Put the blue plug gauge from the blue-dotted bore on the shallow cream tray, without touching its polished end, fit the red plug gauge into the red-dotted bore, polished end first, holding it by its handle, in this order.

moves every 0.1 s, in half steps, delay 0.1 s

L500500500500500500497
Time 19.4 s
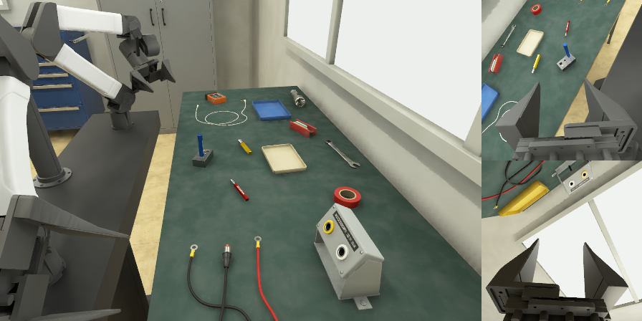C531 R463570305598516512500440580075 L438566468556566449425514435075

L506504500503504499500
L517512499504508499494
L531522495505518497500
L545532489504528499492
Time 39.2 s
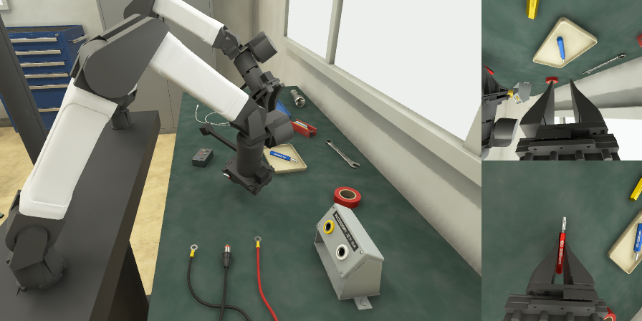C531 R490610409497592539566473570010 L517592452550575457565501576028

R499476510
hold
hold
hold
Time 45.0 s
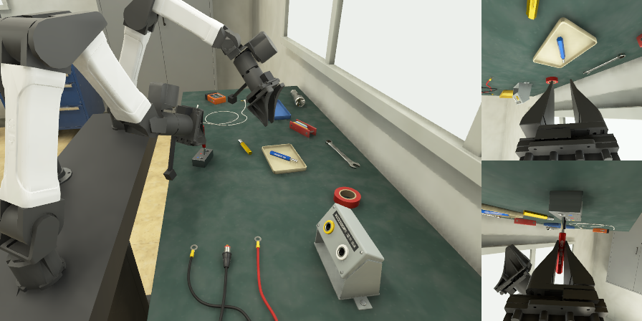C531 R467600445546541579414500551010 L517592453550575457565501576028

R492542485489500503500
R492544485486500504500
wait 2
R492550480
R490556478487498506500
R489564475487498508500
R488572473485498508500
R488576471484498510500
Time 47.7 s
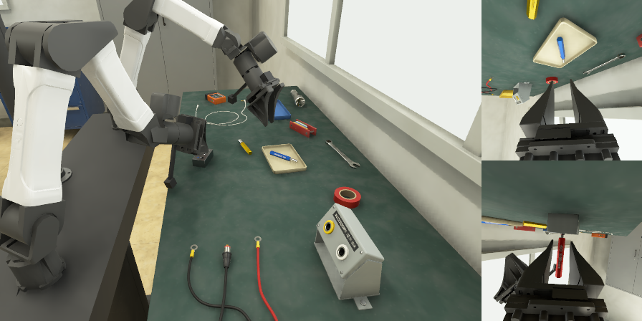C531 R467607444546543578414500550028 L517592453550575457565501576028

R491478482500502500507
R483470467498502499500
R475460454497502501505
R469446441
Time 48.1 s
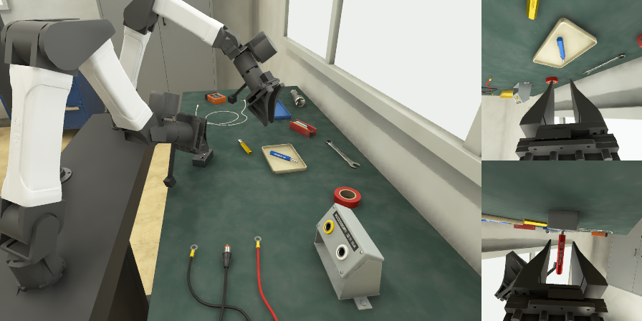C531 R466604443546542578414500550040 L517592453550575457565501576028

R463434438496504501504
R462424442497502501500
R463422446499502502500
R470440457499502502500
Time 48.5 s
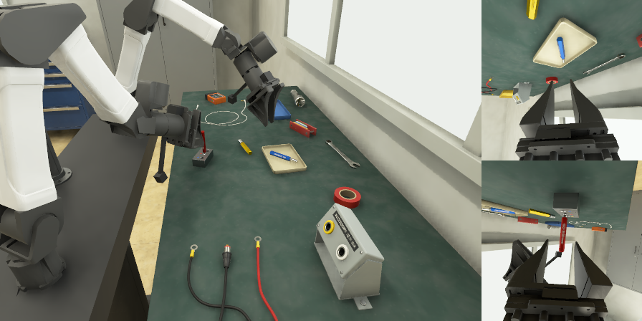C531 R462593437546540579414500550044 L517592453550575457565501576028

R478464464
R484490472
hold
R487516481492502504500
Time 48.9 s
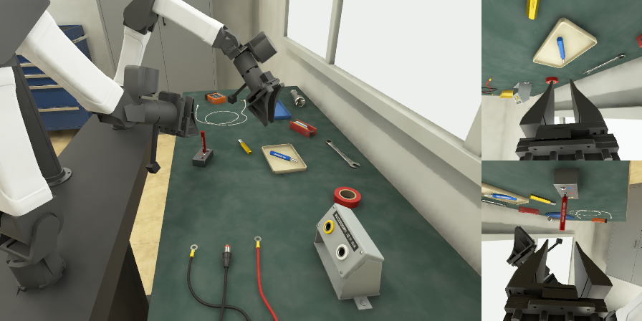C531 R461587434547539579414499551044 L517592453550575457565501576028

hold
hold
hold
hold
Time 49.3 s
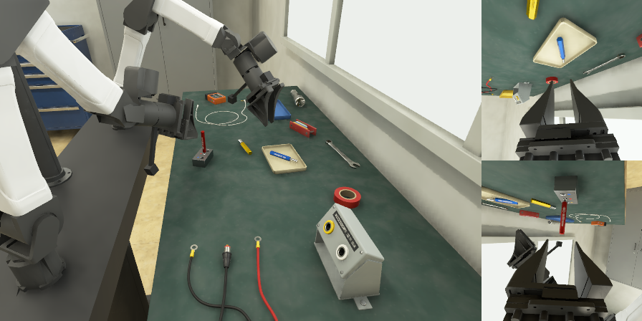C531 R460588433546541579414500551044 L517592453550575457565501576028

hold
hold
hold
hold
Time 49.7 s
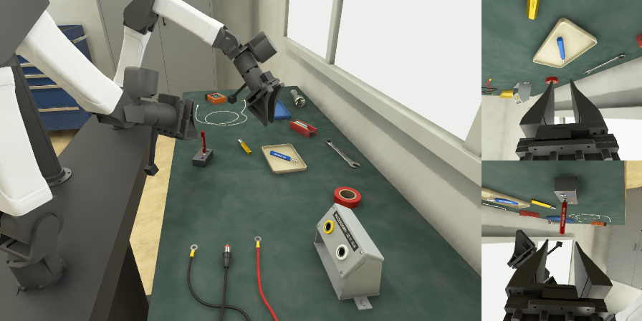C531 R460588433547541579414500551044 L517592453550575457565501576028

hold
hold
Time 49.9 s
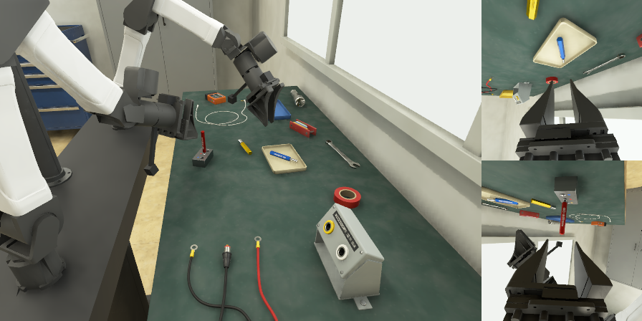C531 R460588433547541579414500551044 L517592453550575457565501576028

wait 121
R496500492
done
